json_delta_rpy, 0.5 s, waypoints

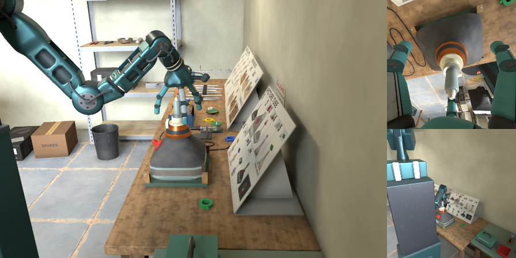R 362 -383 975, 0 0 -100, -89 46 0, 148, tips 0 -84 152, 73 42 153, -73 42 152. Base. Camera -634 -834 1332, 87 35 -36, 37 -93 -3

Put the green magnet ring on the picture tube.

{"arm": {"position": {"x": -18.6, "y": -7.3, "z": 60.0}, "rotation": {"roll": -0.1, "pitch": -0.1, "yaw": 0.0}, "grip": 0.75, "thumb": {"thumb_x": 0.0, "thumb_y": 17.6, "thumb_z": 0.2}, "index": {"index_x": -19.8, "index_y": -11.5, "index_z": 0.3}, "middle": {"middle_x": 20.4, "middle_y": -12.0, "middle_z": 0.3}}, "base": {"forward": 0.1, "left": 0.0, "turn_left": 0.0}}
